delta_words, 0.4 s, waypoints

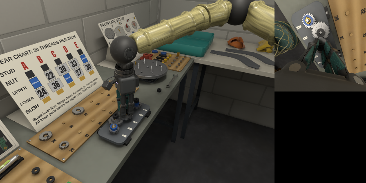R -39 440 578, 0 100 0, -37 0 93, 20. Camera 509, 1 53 85, 100 -1 0

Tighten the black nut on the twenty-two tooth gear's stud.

R up 1 cw 6 close 19
